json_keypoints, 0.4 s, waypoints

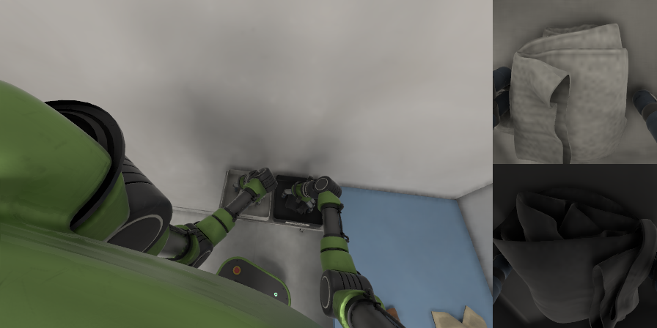R 503 -3 821, 0 0 -100, 0 -100 0, 112, tips 0 -65 146, 12 64 146, -12 64 146. L 424 210 822, 0 0 -100, 0 100 0, 105, tips 0 61 146, 12 -60 146, -12 -61 146. Base. Head 29 60. Camera 92 33 1757, 44 24 -86, 48 -88 0
{"right": {"points": [502.7, -2.5, 941.4, 502.7, 63.2, 821.2, 502.7, -68.9, 821.6], "thumb": [0.0, -64.9, 145.7], "index": [11.5, 64.3, 146.3], "middle": [-11.5, 64.2, 146.4]}, "left": {"points": [424.6, 209.6, 941.7, 423.9, 271.8, 821.6, 424.5, 147.3, 821.7], "thumb": [0.0, 61.1, 145.7], "index": [11.5, -60.2, 146.2], "middle": [-11.5, -60.9, 146.2]}, "base": [0.0, 0.0, 0.000], "head": [0.501, 1.043]}

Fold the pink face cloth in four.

{"right": {"points": [502.8, -2.6, 961.0, 502.9, 63.0, 840.8, 502.9, -69.0, 841.2], "thumb": [0.0, -65.4, 145.4], "index": [11.5, 63.7, 146.4], "middle": [-11.5, 64.4, 145.9]}, "left": {"points": [424.7, 209.4, 961.2, 424.0, 271.4, 841.2, 424.6, 147.2, 841.3], "thumb": [0.0, 60.5, 145.5], "index": [11.5, -60.6, 146.1], "middle": [-11.5, -61.1, 146.1]}, "base": [-0.3, 0.0, 0.000]}
